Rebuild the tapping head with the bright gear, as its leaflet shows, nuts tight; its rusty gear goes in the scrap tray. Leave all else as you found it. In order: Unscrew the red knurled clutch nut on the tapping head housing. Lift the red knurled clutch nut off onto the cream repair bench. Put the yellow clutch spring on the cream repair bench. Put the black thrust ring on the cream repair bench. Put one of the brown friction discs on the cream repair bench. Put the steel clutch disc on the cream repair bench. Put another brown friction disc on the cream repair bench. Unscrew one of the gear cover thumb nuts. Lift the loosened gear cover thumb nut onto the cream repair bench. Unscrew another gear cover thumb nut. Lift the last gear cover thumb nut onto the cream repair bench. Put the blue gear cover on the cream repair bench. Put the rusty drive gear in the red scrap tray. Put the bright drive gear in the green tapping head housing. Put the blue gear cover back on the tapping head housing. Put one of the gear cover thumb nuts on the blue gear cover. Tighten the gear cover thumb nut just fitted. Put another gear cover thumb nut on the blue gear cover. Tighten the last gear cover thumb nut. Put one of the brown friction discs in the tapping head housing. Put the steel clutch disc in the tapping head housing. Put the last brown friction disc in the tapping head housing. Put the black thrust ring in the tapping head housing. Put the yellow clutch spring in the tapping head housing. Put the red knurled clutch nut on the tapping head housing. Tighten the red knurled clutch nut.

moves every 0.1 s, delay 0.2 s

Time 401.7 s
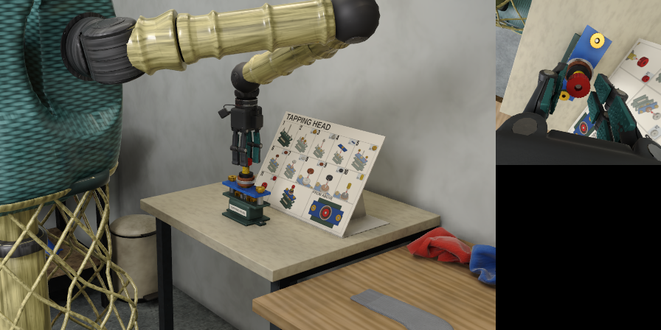C517 R499635720500600499564500577043e556529626

R499493501
R499484501e500495494
R498471499e499490488
R497462497500500500540e497482487
R492457495500501500540e496479487
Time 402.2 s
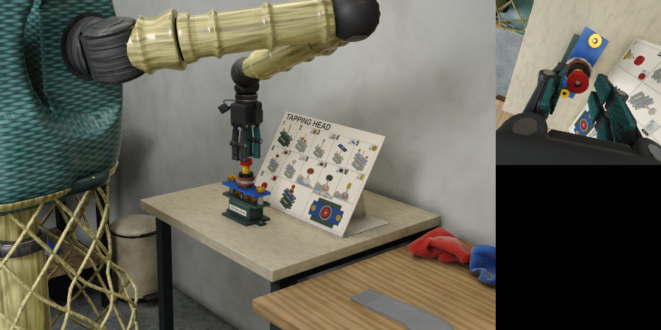C517 R498630720500600499564500577043e556528625

R487457491500501500540e495479487
R483460488500500500538e495481487
R481465486e495483489
R485475489e496488493
R490485493e497492497
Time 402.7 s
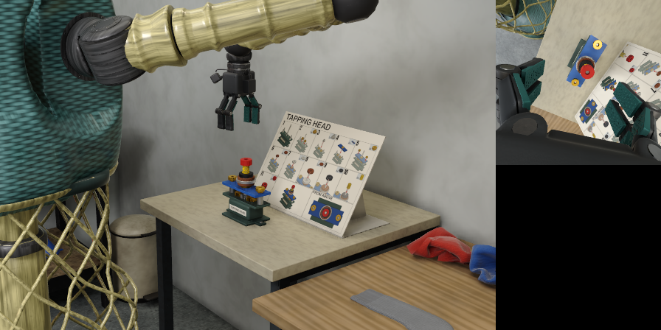C517 R492608715500600501564499576100e554518617

R494493497e499497499
hold
R500500500
hold
hold
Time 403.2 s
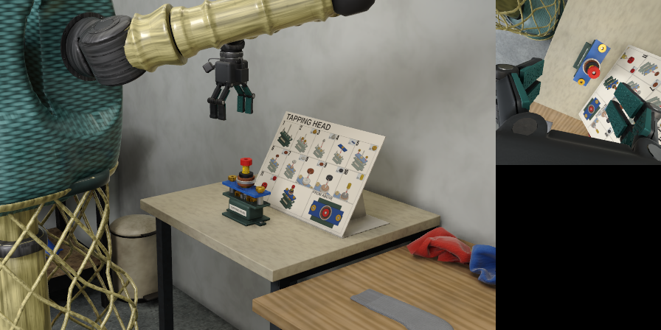C517 R488602712500600500564500576099e553514615

hold
hold
hold
hold
hold
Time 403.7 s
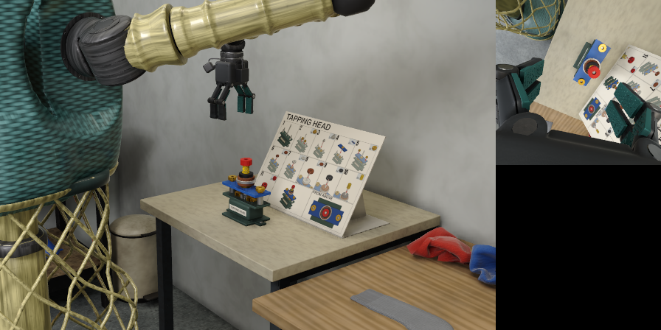C517 R489602712500600500565500576100e553514615

hold
hold
hold
hold
hold
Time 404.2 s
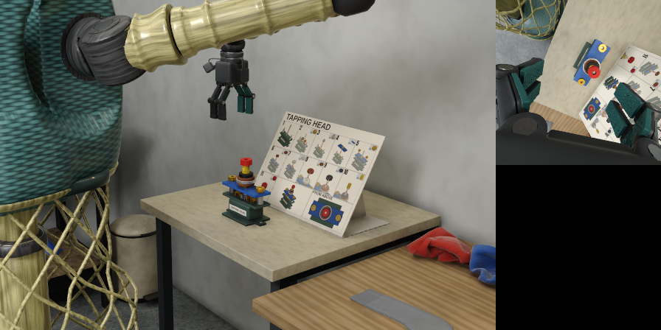C517 R489602712500600500565500576100e553514615

done
